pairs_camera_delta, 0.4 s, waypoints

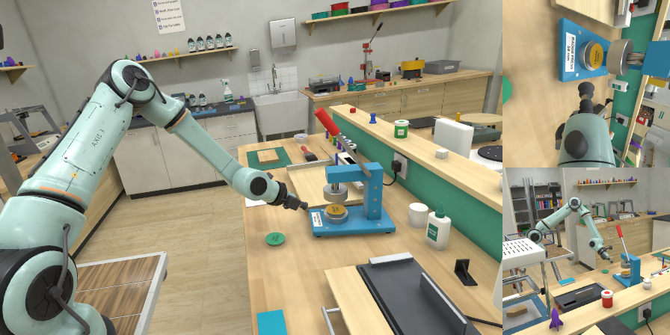R 159 114 841, 80 36 48, 46 -88 -10, 40. Camera 1423, -13 -91 -39

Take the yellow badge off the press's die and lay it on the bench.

position x=+50 y=+10 z=+31 rotation rx=+2.1 ry=+1.9 rz=-3.4
